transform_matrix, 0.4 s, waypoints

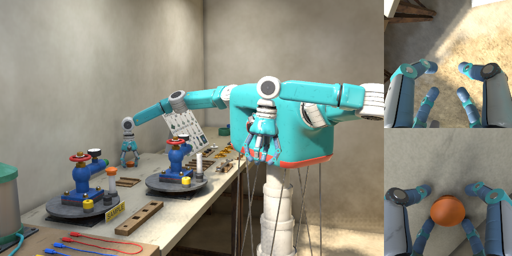R 421 -684 14, 0 0 -100, 43 -90 0, 65, tips 0 -39 123, 40 0 123, 0 39 123, -39 0 123. L 386 379 276, 14 0 -99, -81 -58 -12, 44, tips 0 29 123, 28 0 123, 0 -28 123, -28 0 123. Base. Camera 1131 1346 605, -46 -87 -19, -88 47 -2
right matrix: 0.901 0.433 -0.001 0.421 0.433 -0.901 0.004 -0.684 0.001 -0.004 -1.000 0.014; gripper: 0.065; thumb: 0.000 -0.039 0.123; index: 0.040 0.000 0.123; middle: 0.000 0.039 0.123; ring: -0.039 0.000 0.123
left matrix: 0.573 -0.807 0.142 0.386 -0.816 -0.579 0.001 0.379 0.081 -0.116 -0.990 0.276; gripper: 0.044; thumb: 0.000 0.029 0.123; index: 0.028 0.000 0.123; middle: 0.000 -0.028 0.123; ring: -0.028 0.000 0.123
base: 0.000 0.000 0.000

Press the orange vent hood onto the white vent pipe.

right matrix: 0.898 0.441 -0.001 0.421 0.441 -0.898 0.005 -0.684 0.001 -0.005 -1.000 0.014; gripper: 0.033; thumb: 0.000 -0.024 0.123; index: 0.023 0.000 0.123; middle: 0.000 0.024 0.123; ring: -0.024 0.000 0.123
left matrix: 0.573 -0.807 0.142 0.387 -0.816 -0.579 0.001 0.380 0.081 -0.116 -0.990 0.276; gripper: 0.043; thumb: 0.000 0.028 0.123; index: 0.028 0.000 0.122
base: 0.001 0.000 0.000
